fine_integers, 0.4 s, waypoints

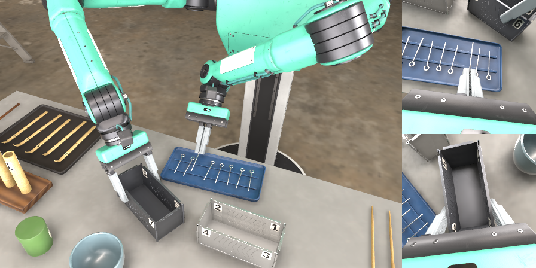R 660 -170 55, 22 42 -88, 87 -48 -1, 78. L 472 -89 37, 70 3 -71, 5 -100 0, 2. Camera 1092 133 646, -72 -26 -64, -34 94 1
66021,-17045,5514,-24302,-14285,-6059,7787,47218,-8906,3742,-28876,-666,-11831,199

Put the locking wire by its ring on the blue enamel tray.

65989,-17137,5516,-24324,-14284,-6062,7189,47200,-8275,2942,-29178,-792,-11014,0
